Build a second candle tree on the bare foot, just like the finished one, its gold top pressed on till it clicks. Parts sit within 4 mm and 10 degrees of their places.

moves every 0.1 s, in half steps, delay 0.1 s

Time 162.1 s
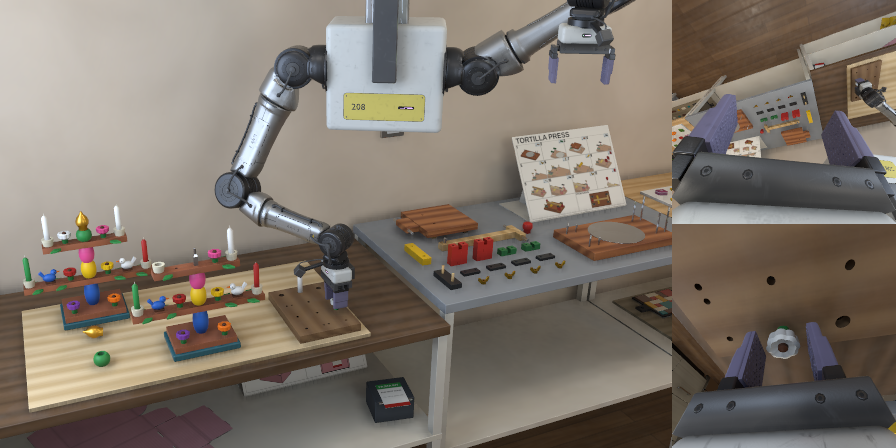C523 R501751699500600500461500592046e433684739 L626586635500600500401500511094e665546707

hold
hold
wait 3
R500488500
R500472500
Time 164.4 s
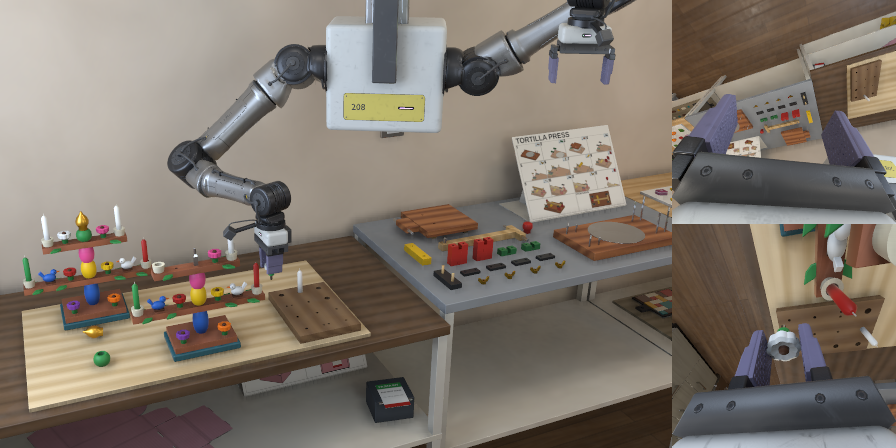C523 R459706662498600499457500590033e405659723 L626586635500600500401500511094e665546707

R401452463
R402450462
R402450462499500502500
R403452465
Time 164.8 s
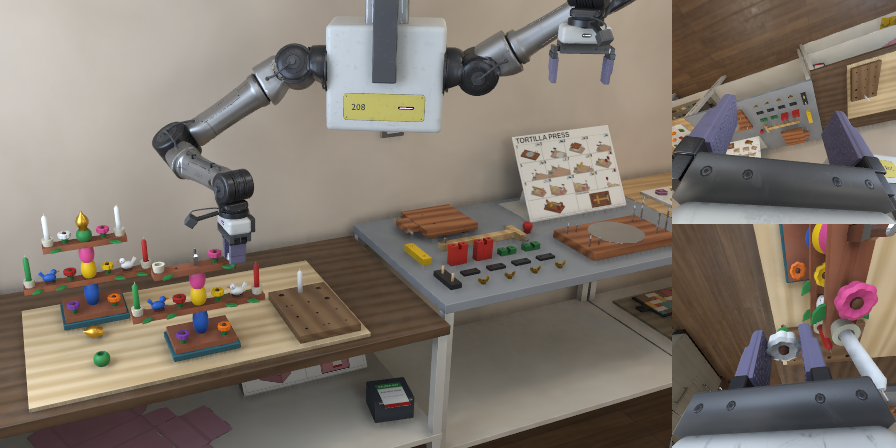C523 R438696654497600498457500590033e396646724 L626586635500600500401500511094e665546707

R408464477
R413480493500502500500
R418504518501504498500
R427522539503506497500
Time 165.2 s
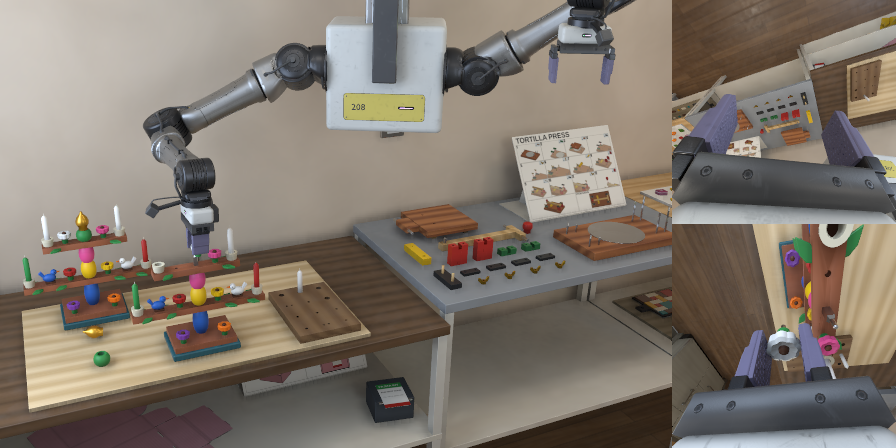C523 R418688649496600498457500590033e391637726 L626586635500600500401500511094e665546707

R442530546501506496500
R460528540501504496500
R478516524501502498500
hold
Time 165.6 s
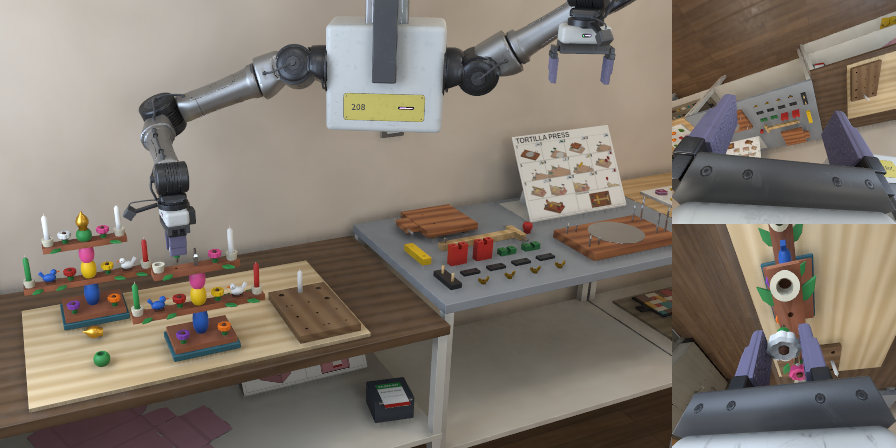C523 R405693657499600499460501592033e387630735 L626587635500600500401500511094e665546707

hold
hold
hold
R503506500
R503510500503500500500
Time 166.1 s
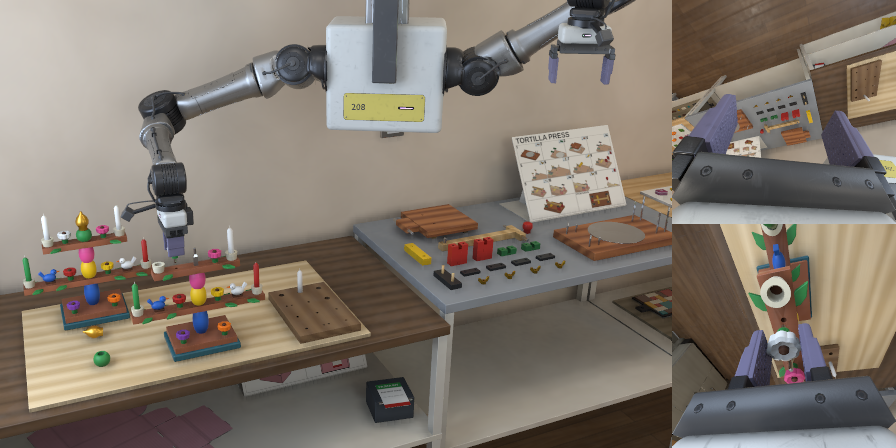C523 R404694658499600499461500592033e386630736 L626586635500600500401500511094e665546707

R503512500
R500510500502500501500
R500512500502500501500
R500512500
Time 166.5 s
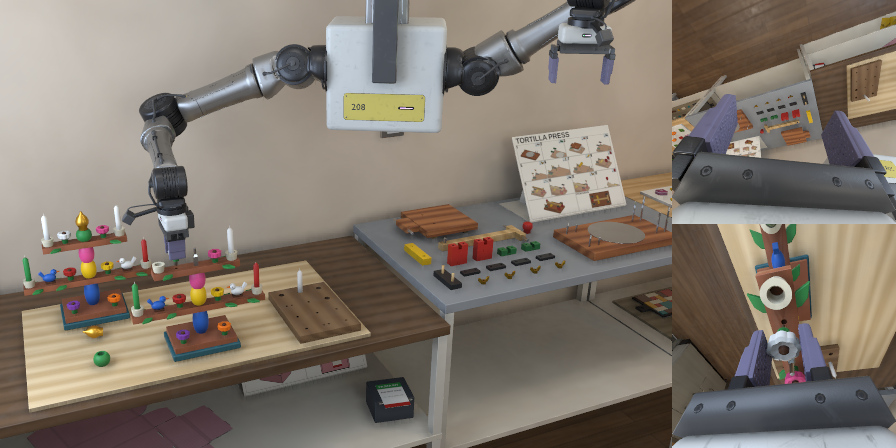C523 R405696658499600501461499592033e387631735 L626586635500600500401500511094e665546707

R501512498
R500512500
R500512500
R500512500
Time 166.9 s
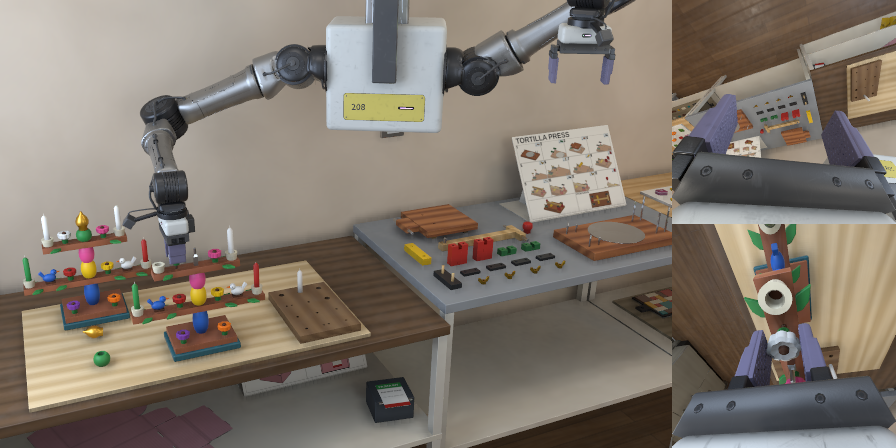C523 R405699658499600501461498592033e388633735 L626586635500600500401500511094e665546707

R500510500500500500514
R500508500
hold
hold
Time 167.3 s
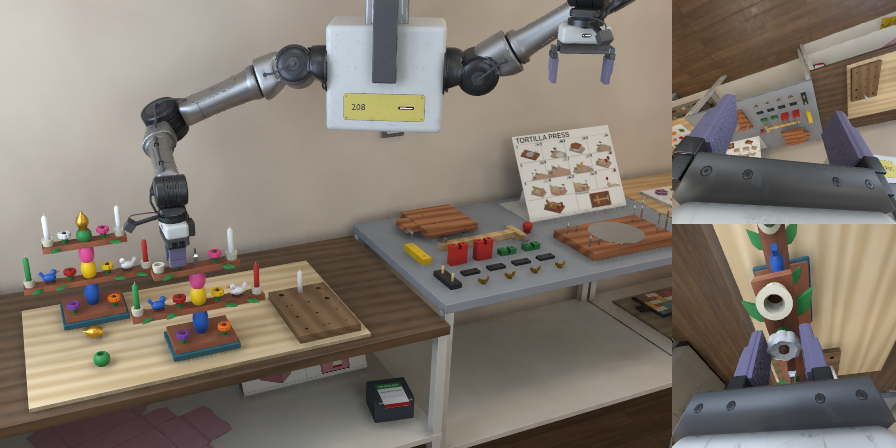C523 R405701658499600501461498592039e388634734 L626586635500600500401500511094e665546707

R500500500
hold
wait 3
R500484503
R500468510500500500485
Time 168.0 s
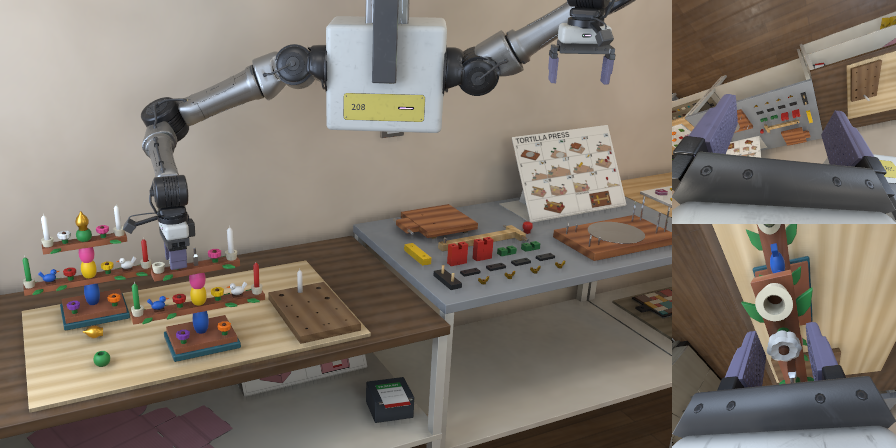C523 R405701658499600501461498592047e388634734 L626586635500600500401500511094e665546707

R500454528500502500500
R502450551500506500500
R502452577500508500500
R504454596501510498500
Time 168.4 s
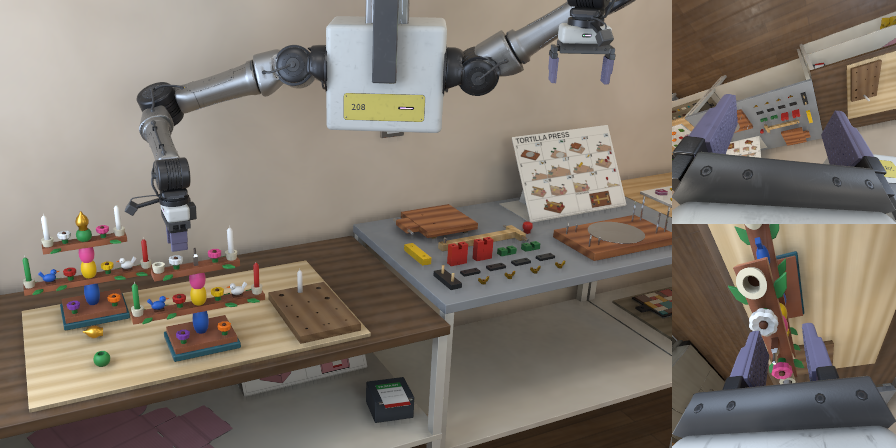C523 R405691666498600501463499593035e385625739 L626586635500600500401500511094e665546707

R507456606501512498500
R507458609501512498500
R512466605500514497500
R520480599501518496500
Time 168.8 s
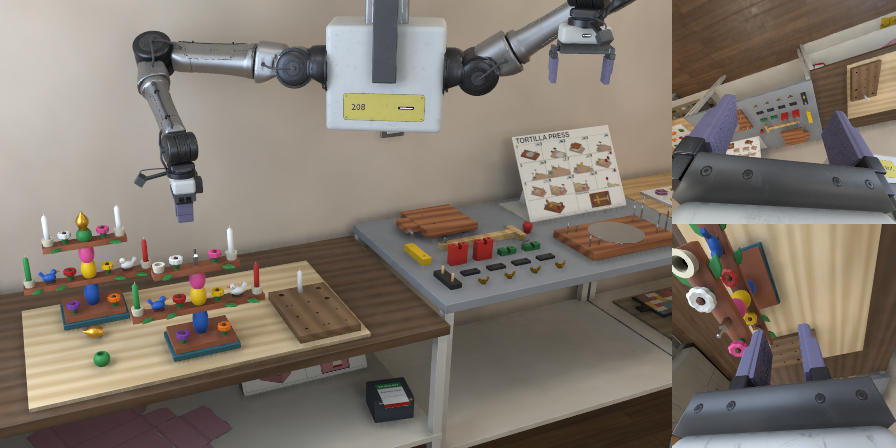C523 R407682688499600501471498596032e381593749 L626586635500600500401500511094e665546707

R538506583502526491500
R558532565502532488500
R575554551501536486500
R584568543501540483500
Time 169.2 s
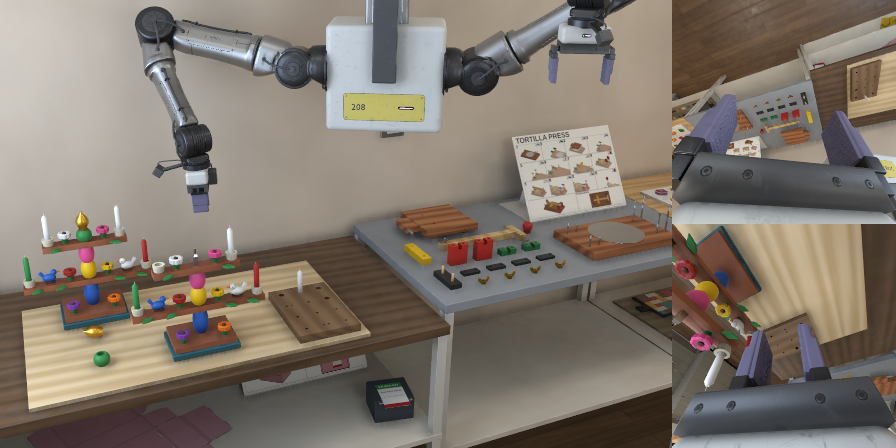C523 R416685704505600501491499600032e384578751 L626587635500600500401500511094e665546707

R588574538498542483500
R587574535499540486500
R587572532499534489500
R588572531499528494500
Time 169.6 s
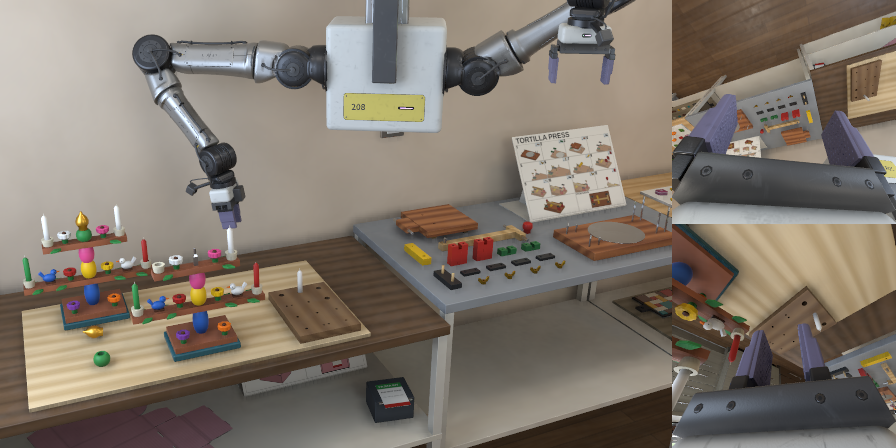C523 R434701712516599498520499598032e381595751 L626586635500600500401500511094e665546707

R589572526500516503500
R589572524501508508500
R589572524503502513500
R588572522504500514500
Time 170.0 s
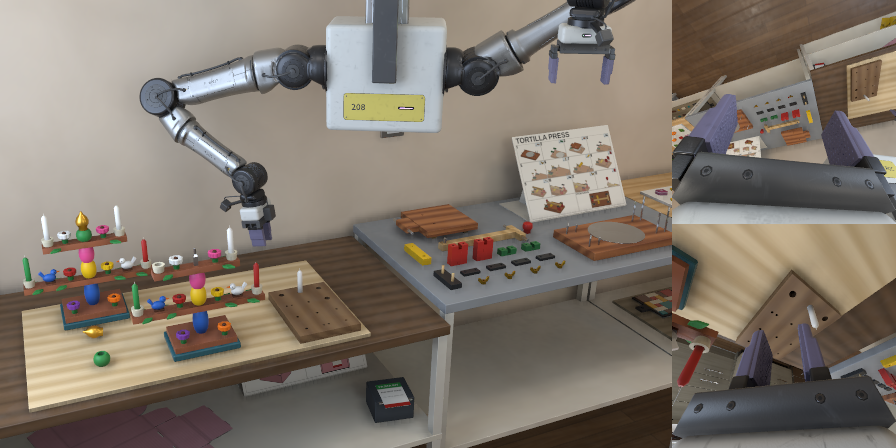C523 R453716718514599496530500595032e384623751 L626586635500600500401500511094e665546707

R586570521506498515500
R582566520504498514500
R567556519503498513500
R548542514502498510500
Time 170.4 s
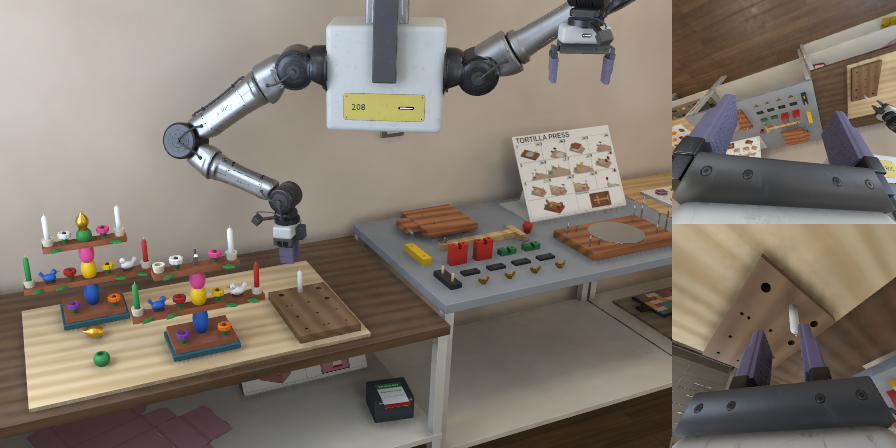C523 R471731722504600499529500596032e397652752 L626586635500600500401500511094e665546707

R526522506
hold
hold
hold
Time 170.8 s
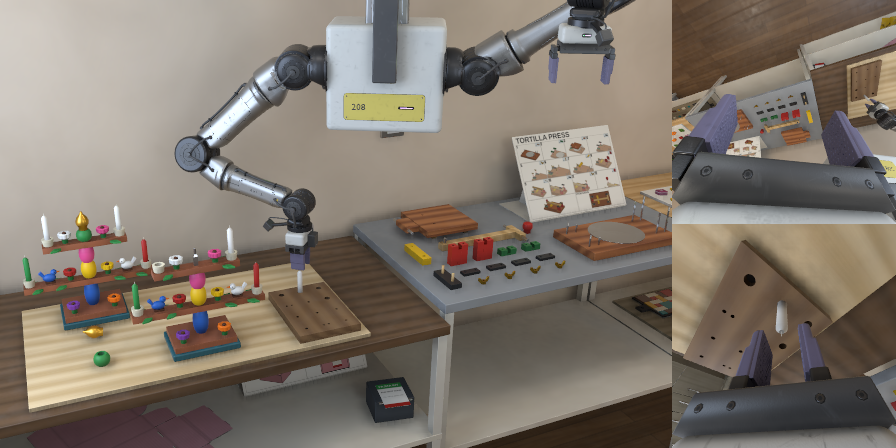C523 R476735724500600500528500596032e405661752 L626586635500600500401500511094e665546707

R500514500
R498528499
R498538499
R497542497
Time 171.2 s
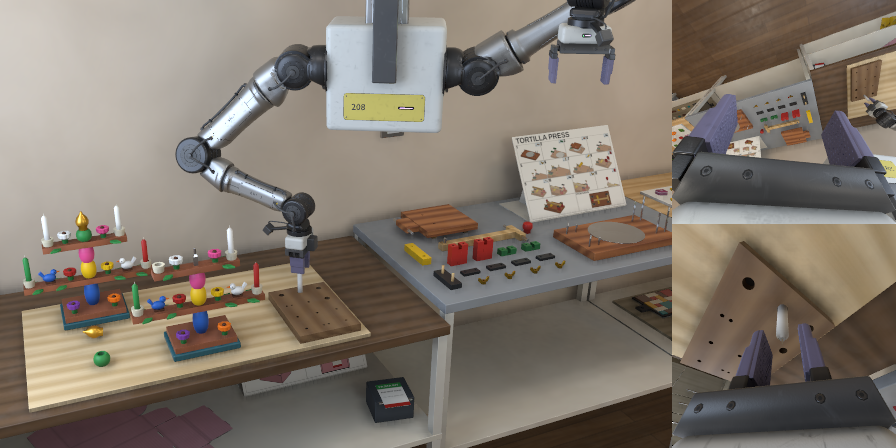C523 R476739724500600500528500596032e405662752 L626586635500600500401500511094e665546707

R498542499
R500534500500500500477
R500520500
R499510502
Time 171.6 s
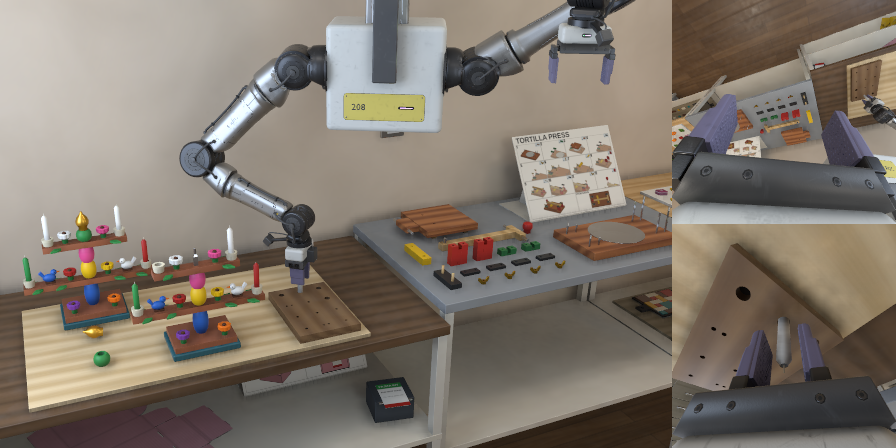C523 R476747723500600500528500596032e408665752 L626586635500600500401500511094e665546707

hold
R500500500
hold
hold
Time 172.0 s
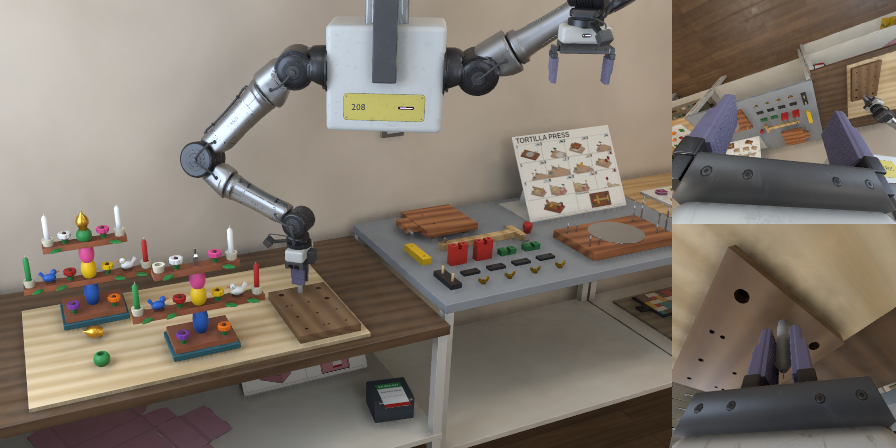C523 R476747723500600500528500596014e408665752 L626586635500600500401500511094e665546707

hold
hold
R500486500
R500472500
R500456500
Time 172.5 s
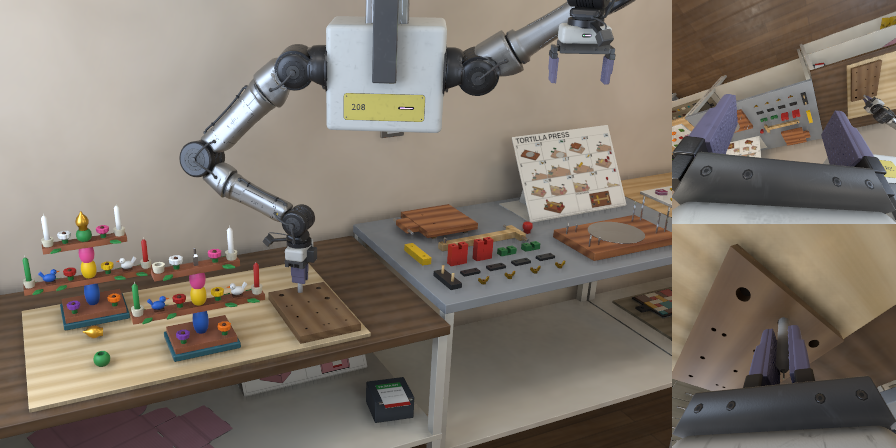C523 R476745723500600500528500596013e408665752 L626586635500600500401500511094e665546707

R497448497500502500500
R480442484500514500500e472470490
R459438464500528500500
R442438448500540500500
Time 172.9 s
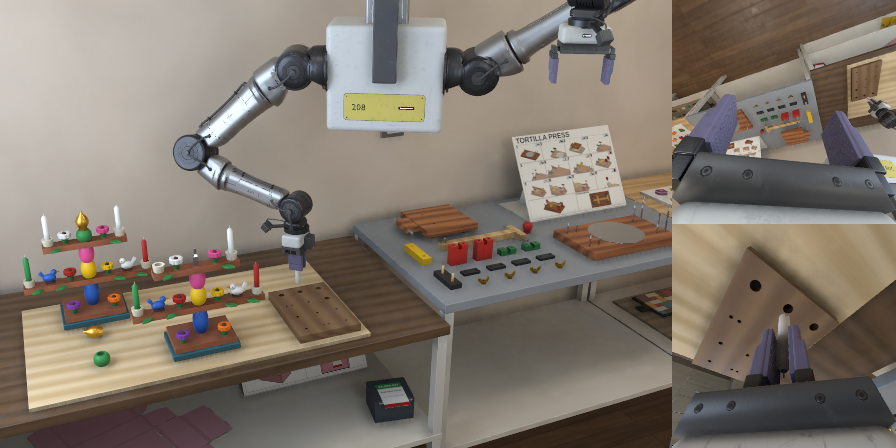C523 R473734721500600500535500594013e403660751 L626587635500600500401500511094e665546707

R431438442500546500500
R428438436500550500500
R425438434500550500500
R427438435500552500500
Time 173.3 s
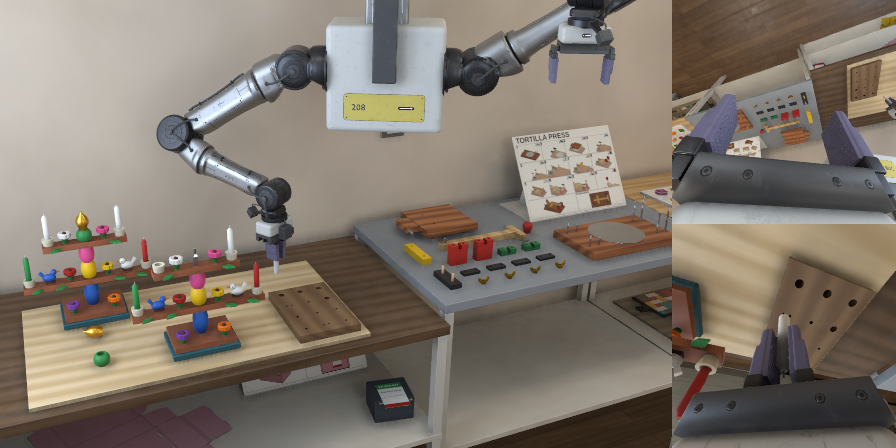C523 R459721708501600500565500576013e394648749 L626586635500600500401500511094e665546707

R424438435499552502500
R422438437502554501500
R421438438502556501500
R421438441502556501500
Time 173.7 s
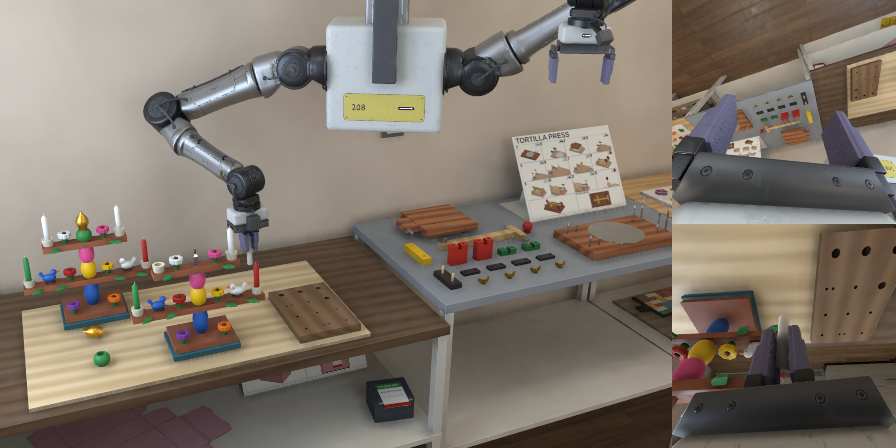C523 R442707695500600501589500545013e387633746 L626586635500600500401500511094e665546707

R419440442502558501500
R419440442502560501500
R419440442502558501500
R420440443500558500500
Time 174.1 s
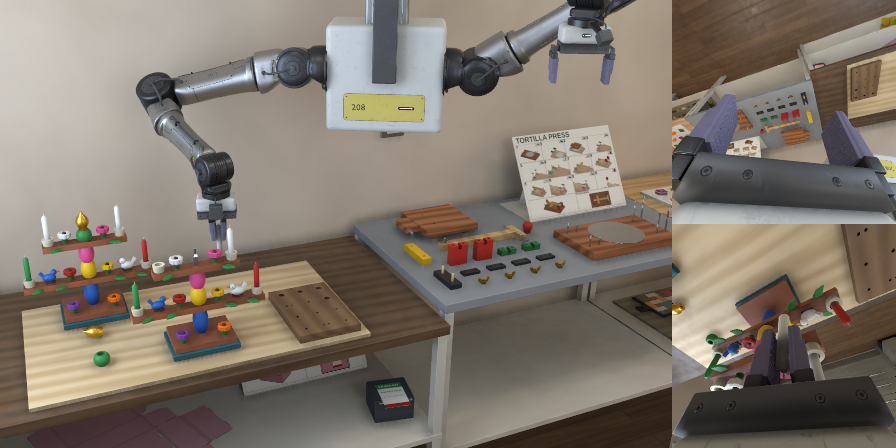C523 R425694682500600502600500503013e383620745 L626586635500600500401500511094e665546707

R421442441500558500500
R421448441502558501500
R425458437500560500500
R431482433499558502500
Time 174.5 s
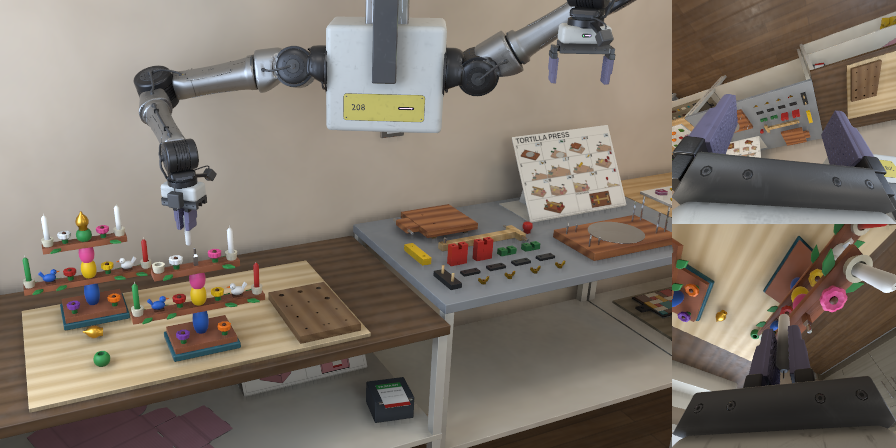C523 R408682669501600502592500461013e382615744 L626586635500600500401500511094e665546707

R438506434497554503500
R453524441497546503500
R467528452497534503500
R483520473497518503500
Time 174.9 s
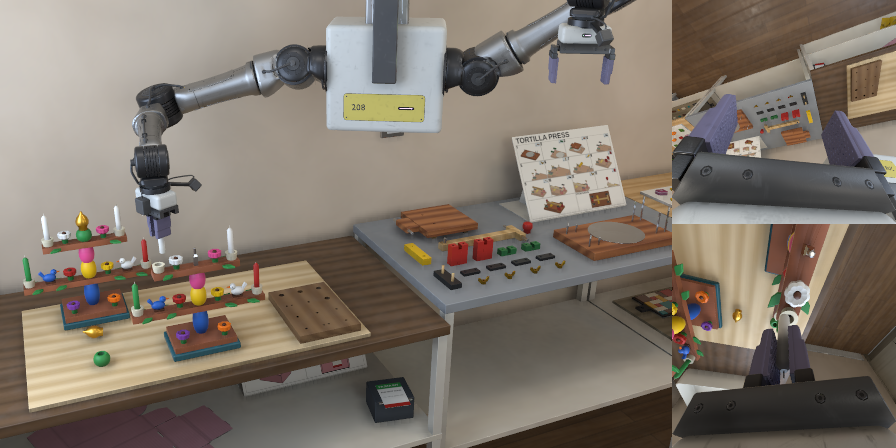C523 R396683656501600501571500430013e385625737 L626586635500600500401500511094e665546707

R495508491
hold
R500502500
R502502501500500500500
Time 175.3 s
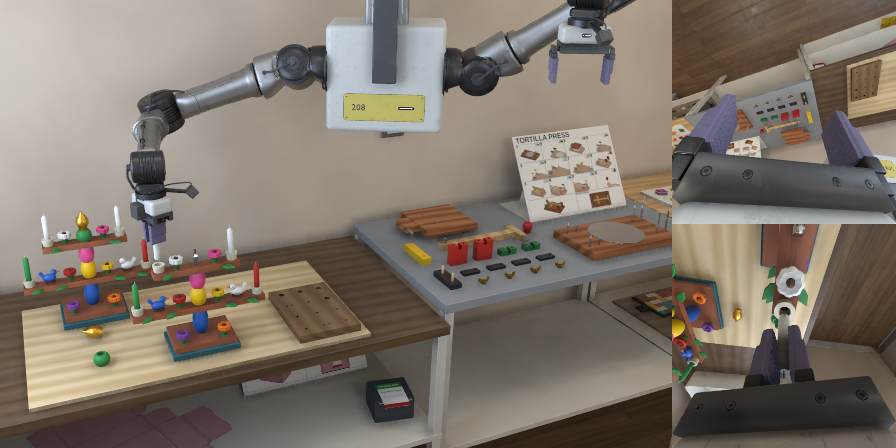C523 R395685654500600500568500426013e386628735 L626586635500600500401500511094e665546707

hold
R500502500
R498506499
R500510500
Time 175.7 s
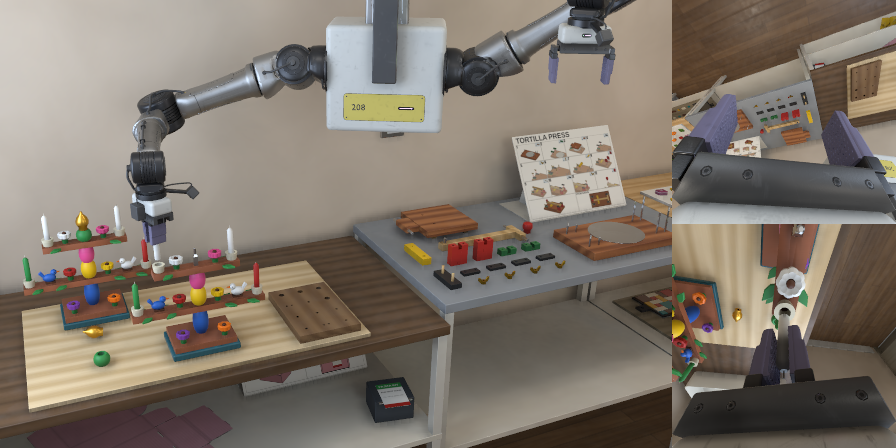C523 R395685654500600500568500426013e386628735 L626586635500600500401500511094e665546707

R500512500
R500512500
R500512500
R500512500
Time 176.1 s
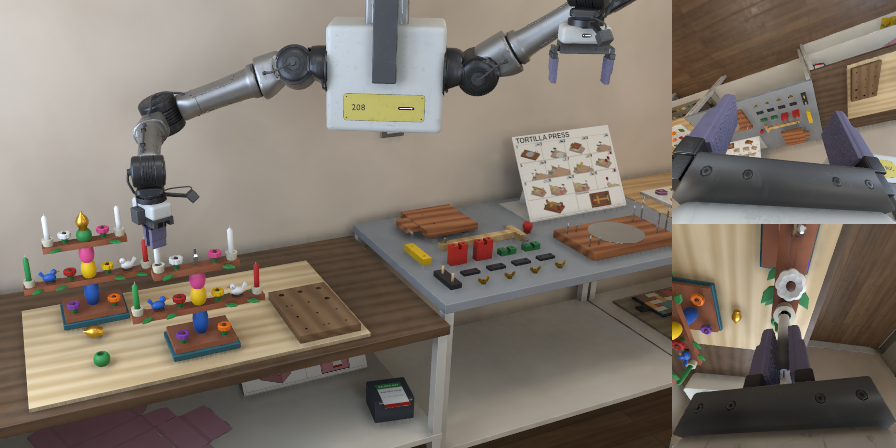C523 R395688654500600500568500426013e386629734 L626586635500600500401500511094e665546707

R500512500
R500512500
R500512500501500498500
R500512500
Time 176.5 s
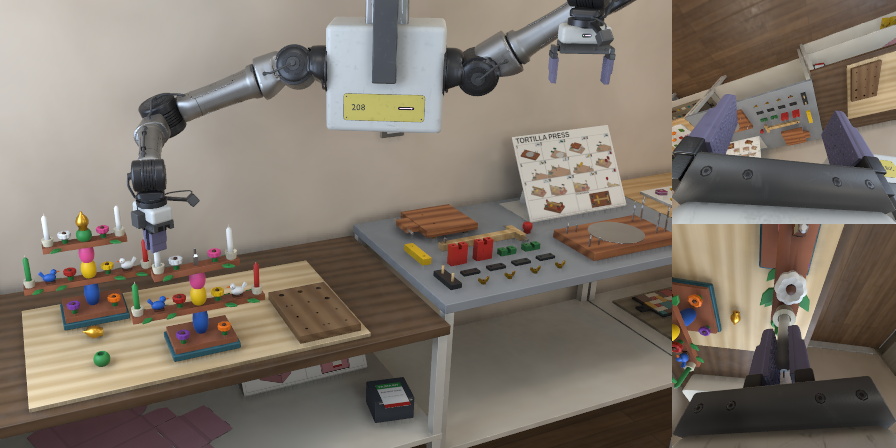C523 R395690654500600500568500426013e387631734 L626586635500600500401500511094e665546707

R500512500503502497500
R500512500
R500514500501500496500
R499514502501500496500
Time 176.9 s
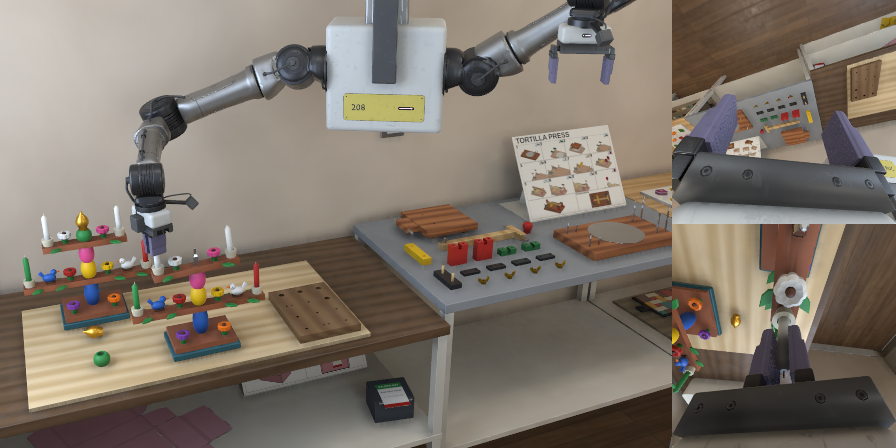C523 R395692654502600501567500426013e387632733 L626586635500600500401500511094e665546707

R499514502
R499514502501502498500
hold
hold
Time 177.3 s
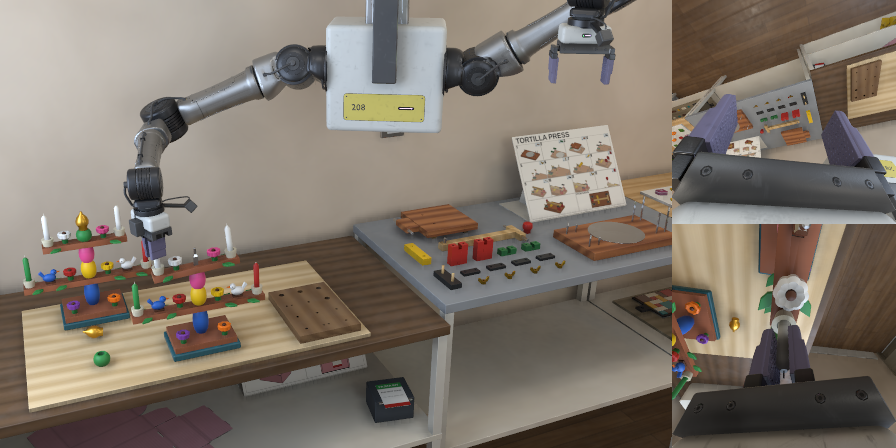C523 R394694654504600502567499425013e388633733 L626586635500600500401500511094e665546707

R502502501500500503500
R503498503498500506500
R503494503497500507514
R503492503
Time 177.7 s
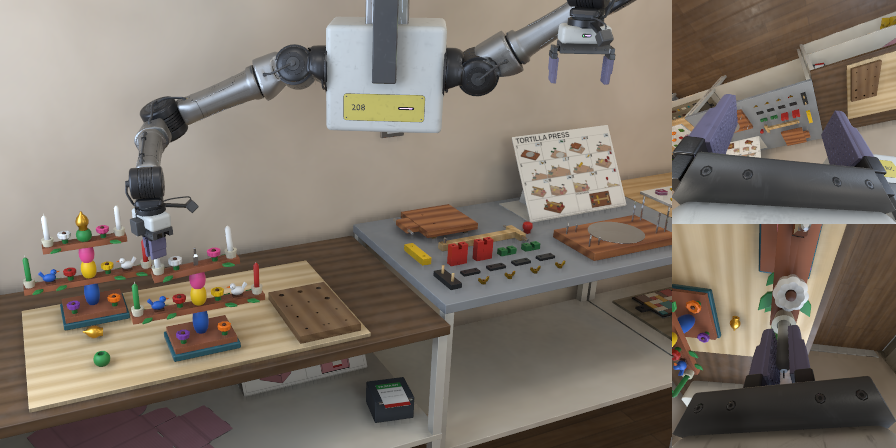C523 R395694654501600501566500425013e388633733 L626587635500600500401500511094e665546707

hold
R500496500500500500500
hold
hold
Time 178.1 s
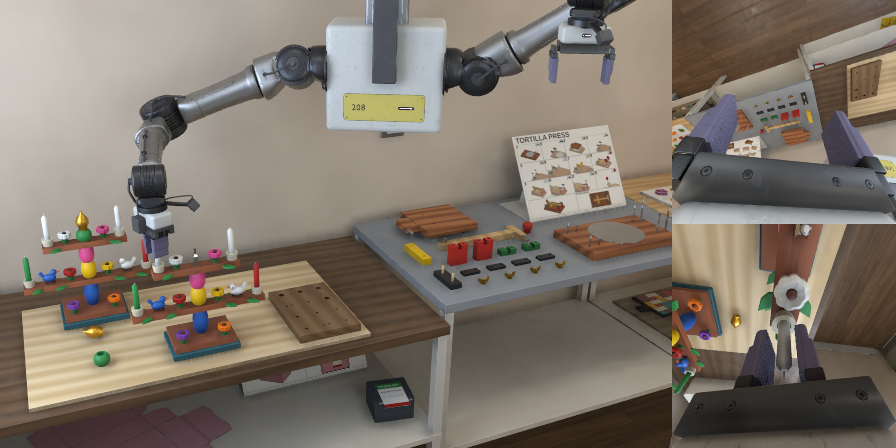C523 R395693654500600500567500425027e387632734 L626586635500600500401500511094e665546707

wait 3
R501490498
R501476498
R500462500
R499454502500500500531
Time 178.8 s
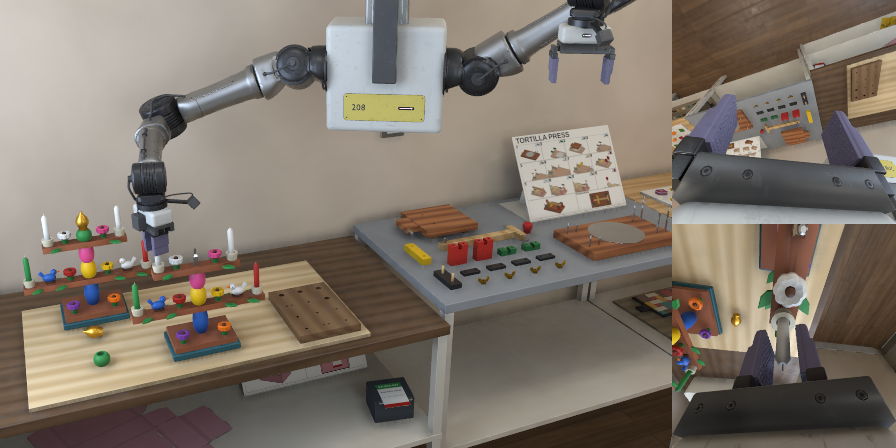C523 R395691654500600500567500425027e387631734 L626586635500600500401500511094e665546707

R500454500
R500462500
R500478500
hold
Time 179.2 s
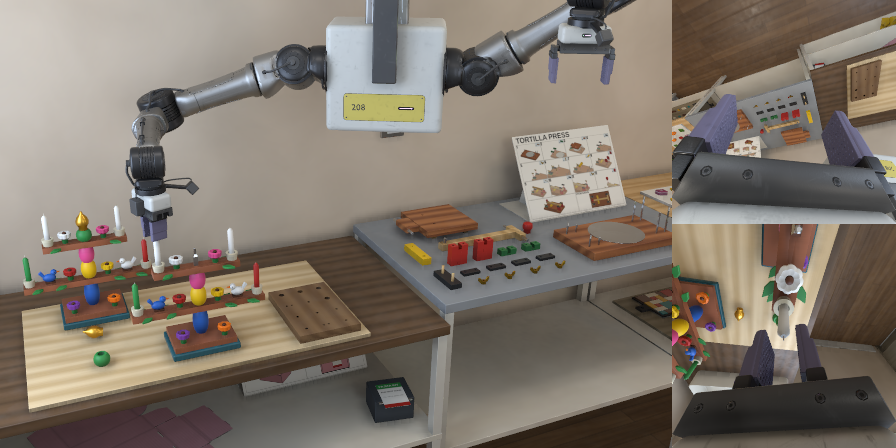C523 R395682654500600500566500425027e385627735 L626586635500600500401500511094e665546707

R500500500
hold
hold
hold
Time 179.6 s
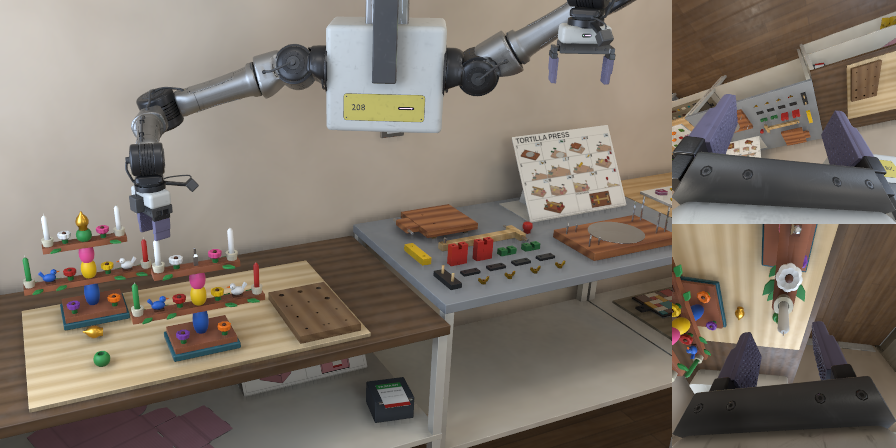C523 R395680654500600500567500425058e385626735 L626586635500600500401500511094e665546707

B502496500
B508487500
B515473499
B522460499
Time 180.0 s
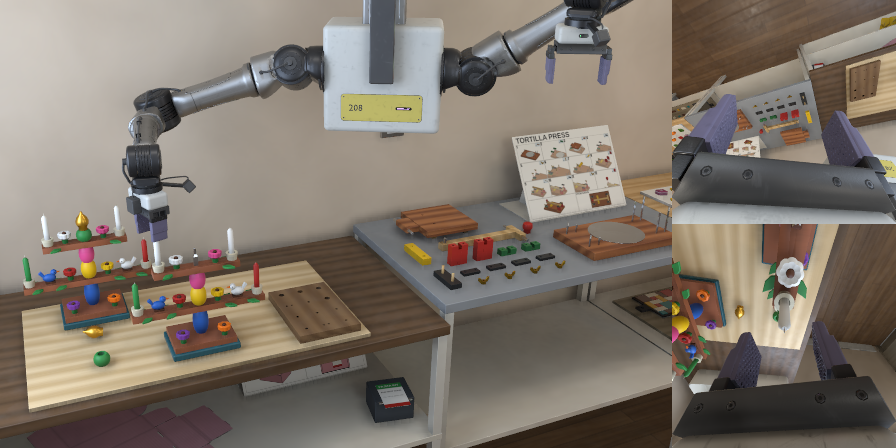C523 R392681653500600500567500425058e383626734 L623586634500600500401500511094e663546706

B527453499
B528451499
B525454499
B521462499
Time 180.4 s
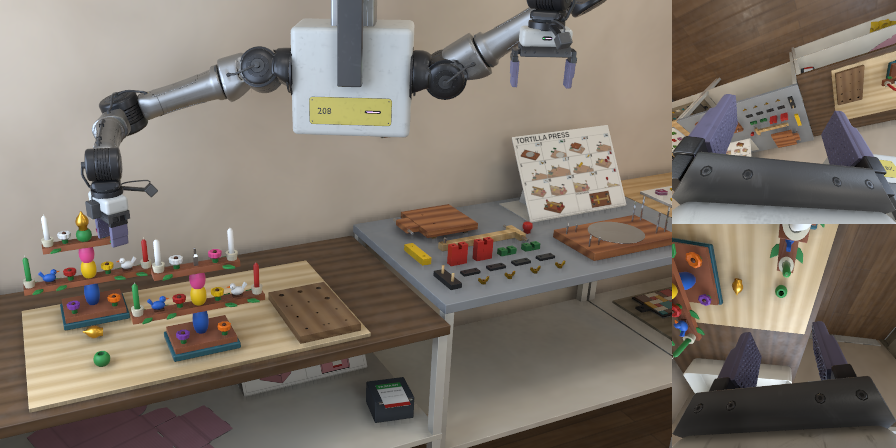C523 R370680644500600500566500425058e364626726 L601586624500600500401500511094e643546697

B515474500
B507488500
hold
hold
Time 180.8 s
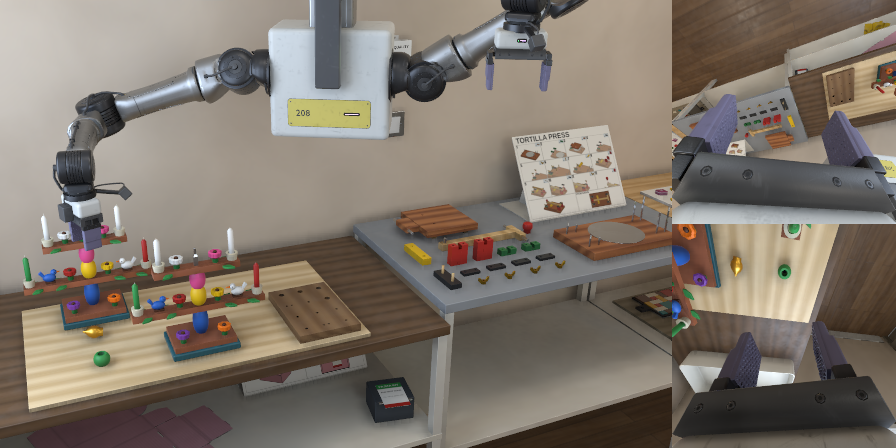C523 R359680640500600500566500425058e351626721 L591587620500600500401500511094e630546692

hold
hold
hold
hold
R500526500500488500500
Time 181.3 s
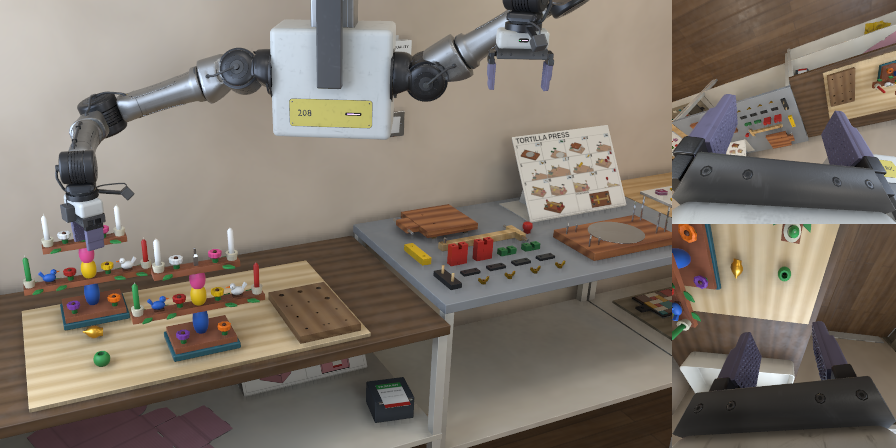C523 R360681640500600500566500425058e351626721 L592586620500600500401500511094e631546692

R498556499500472500500
R498588499500458500500
R497604497500450500500
R497616497500444500500
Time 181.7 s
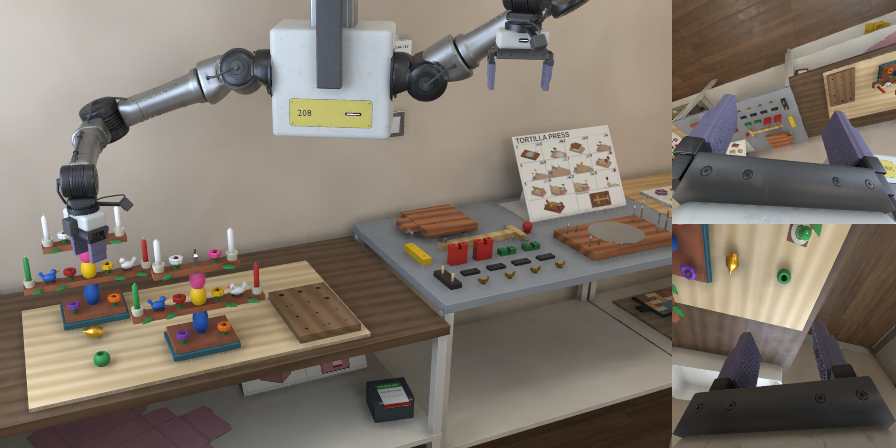C523 R360691640500600500579500438058e353631720 L592586620500600500401500511094e630546692

R497622497500442500500
R498622496499440502500
R498620496499440502500
R497618497500442500500
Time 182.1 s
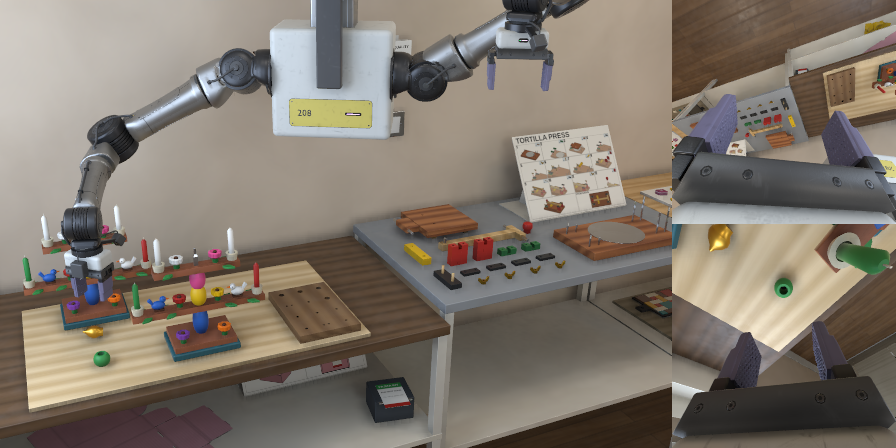C523 R359717639500600501597500476058e358643716 L592586620500600500401500511094e630546692

R497612497500446500500
R497592497497454500500
R498570499499466502500
R498538499499482502500
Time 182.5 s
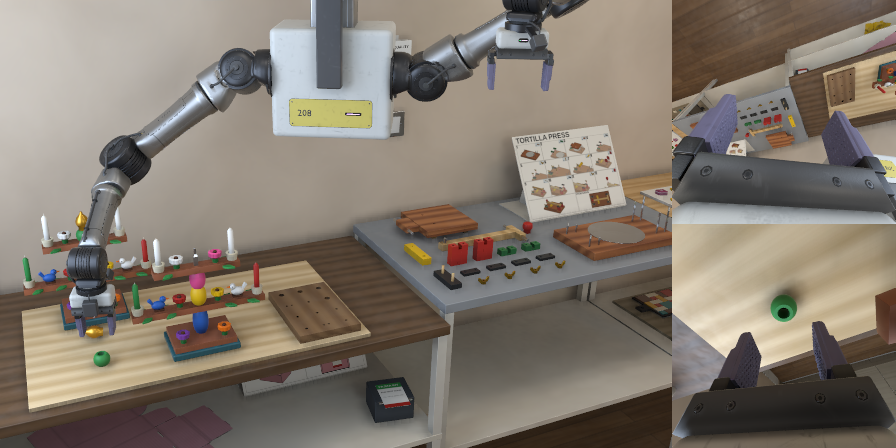C523 R359740639500600500599499515058e367654710 L592586620500600500401500511094e630546692

hold
hold
R500498500500500500500
R500500500
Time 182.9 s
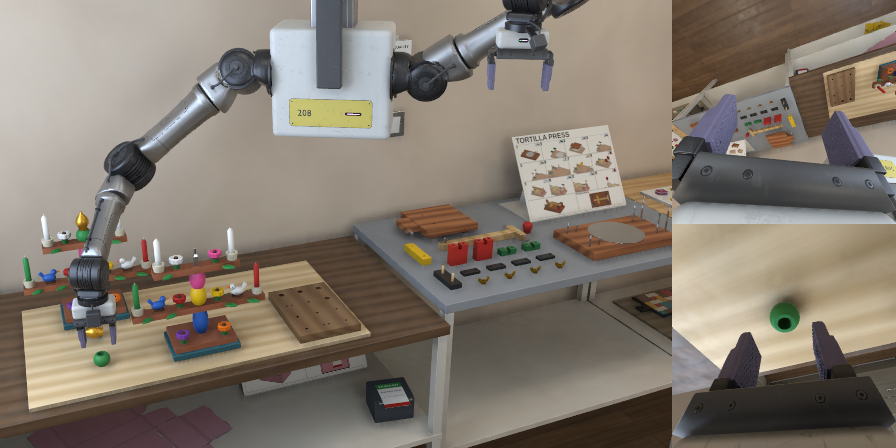C523 R359745639500600500597500523058e369657708 L592586620500600500401500511094e630546692

hold
R500502500
R501514498
R501530498
R503542500
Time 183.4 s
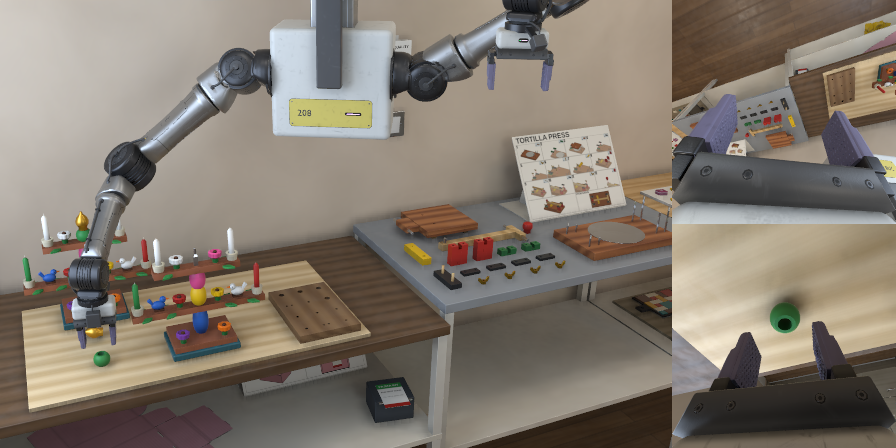C523 R359746639500600500597500523058e370657708 L591587620500600500401500511094e630546692

R502546501
R502546501
R500538500500500500475
R500524500
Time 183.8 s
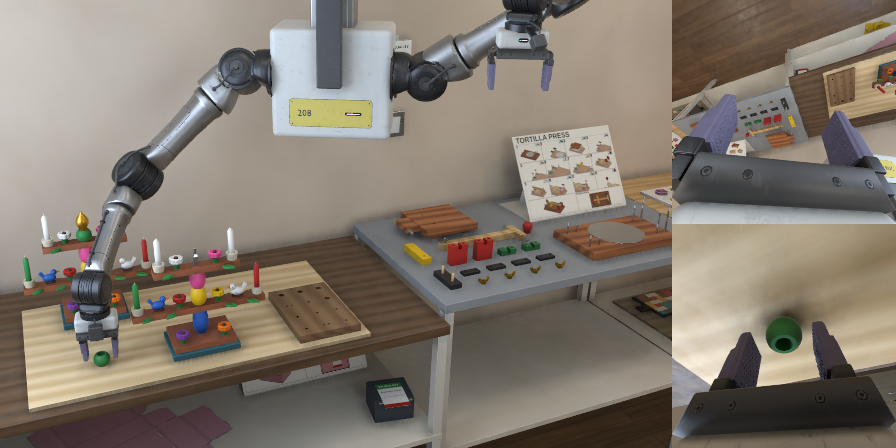C523 R359755639500600500597500523058e375662704 L592586620500600500401500511094e630546692

R500510500
hold
R500500500
hold
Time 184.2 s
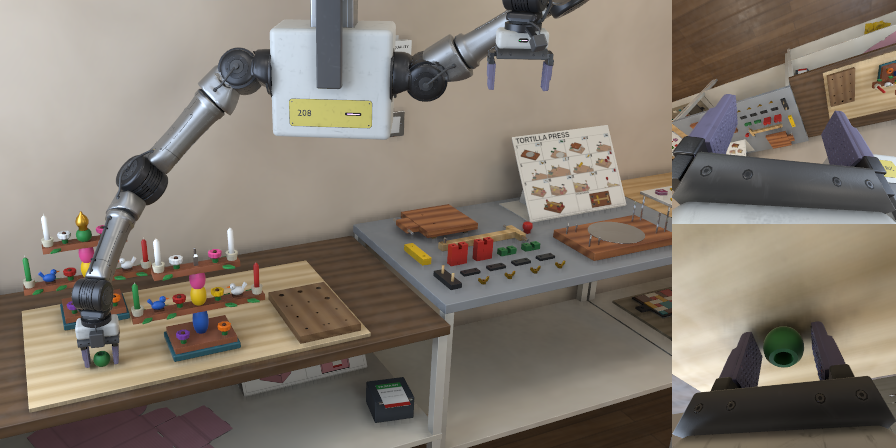C523 R359759639500600500597500523051e378664702 L592586620500600500401500511094e630546692

hold
hold
hold
R501484498500498500500
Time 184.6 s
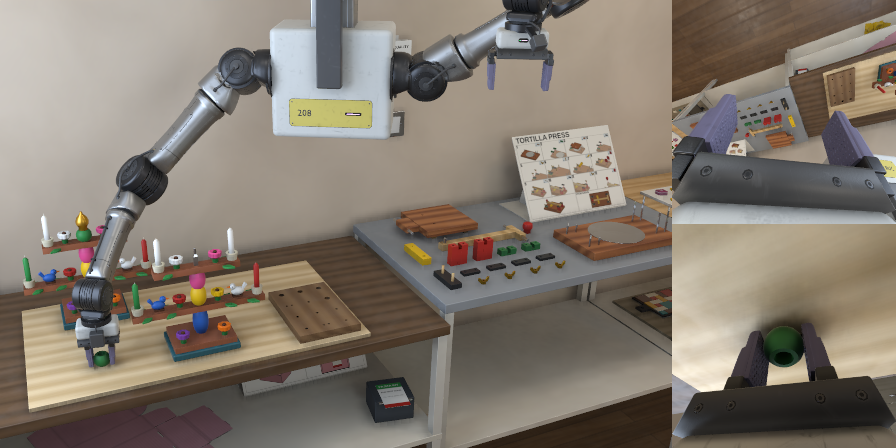C523 R359759639500600500597500523038e378664702 L592586620500600500401500511094e630546692

R505466497500494500500
R514444489500484500500
R529430480500472500500
R548420467500458500500e467462502
